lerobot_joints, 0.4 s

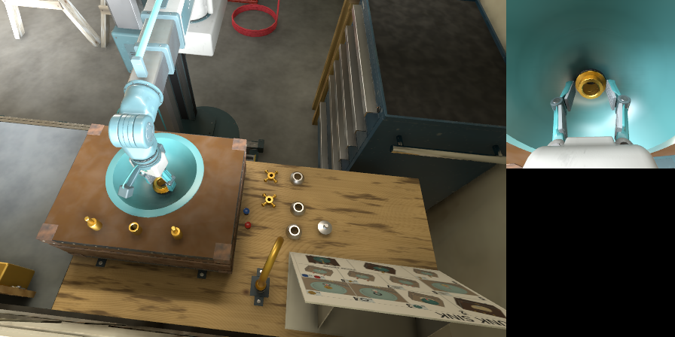R joints 86 90 91 92 0 -90 -163, 94 -642 118, 0 0 -100, -97 23 0, 53. Torso joints 632. Camera 362 -970 823, -3 49 -87, 99 11 3
{"j1.pos": 86.2, "j2.pos": 90.3, "j3.pos": 90.9, "j4.pos": 91.9, "j5.pos": 0.2, "j6.pos": -90.1, "j7.pos": -162.9, "grip.pos": 56, "t1.pos": 632.5}

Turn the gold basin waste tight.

{"j1.pos": 86.2, "j2.pos": 90.3, "j3.pos": 91.0, "j4.pos": 92.0, "j5.pos": 0.2, "j6.pos": -90.1, "j7.pos": -163.3, "grip.pos": 14, "t1.pos": 632.5}
